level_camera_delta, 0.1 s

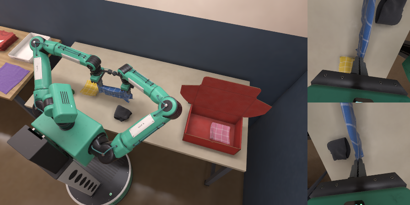R -160 1047 755, -1 100 0, 30 1 95, 2. L -359 1045 821, -1 100 0, -30 -1 -95, 2. Base. Camera 2019, 1 84 54, 100 -1 0

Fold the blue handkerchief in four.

R499504495500499500503 L497504493500499500501 B500500500
